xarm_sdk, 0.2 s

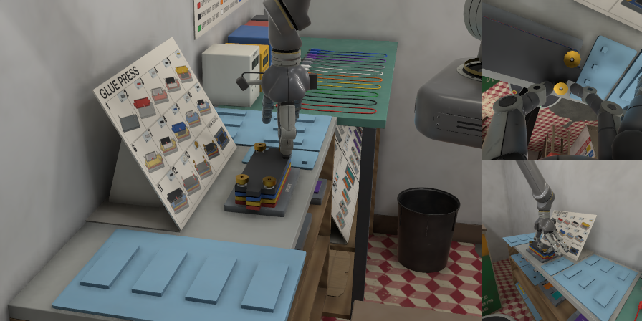R 472 26 77, 0 -1 -100, 56 -83 0, 29, tips 0 -27 176, 30 124 158, 0 25 178, -30 123 158. Base. Camera -162 1225 616, 49 -78 -39, -85 -52 -1
arm.set_servo_cartesian([472.0, 26.0, 77.1, 179.8, 0.2, 33.8])
arm.set_gripper_position(161)
arm.move_thumb(0.0, -27.0, 175.8)
arm.move_index(30.3, 123.8, 157.7)
arm.move_middle(0.0, 25.1, 177.6)
arm.move_ring(-30.3, 123.3, 158.3)
base.move(0.0, 0.0, 0.0)

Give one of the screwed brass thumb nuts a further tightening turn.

arm.set_servo_cartesian([472.2, 26.4, 77.6, 179.8, 0.1, 60.8])
arm.set_gripper_position(163)
arm.move_thumb(0.0, -27.4, 175.6)
arm.move_index(30.3, 124.4, 156.9)
arm.move_middle(0.0, 24.6, 178.3)
arm.move_ring(-30.3, 124.7, 157.6)
base.move(0.1, 0.0, 0.0)
